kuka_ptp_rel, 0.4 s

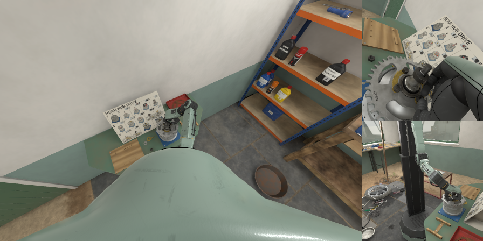R joints 10 21 73 41 -91 -86, 609 49 142, 2 8 -100, 21 97 8, 0, tips 22 43 129, 25 70 131, 8 52 89, -13 48 79. Torso joints 827. Base. Head -3 58. Camera 99 -4 992, 53 -3 -85, -5 -100 0

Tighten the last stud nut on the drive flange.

PTP_REL {A1 -0.14, A2 -7.50, A3 10.95, A4 -3.06, A5 10.01, A6 17.29}
SET_thumb({thumb_x 0.8, thumb_y 3.1, thumb_z -2.2})
SET_index({index_x 0.1, index_y -1.3, index_z -2.7})
SET_middle({middle_x 0.4, middle_y 0.0, middle_z -3.8})
SET_ring({ring_x 0.0, ring_y 0.5, ring_z -3.7})
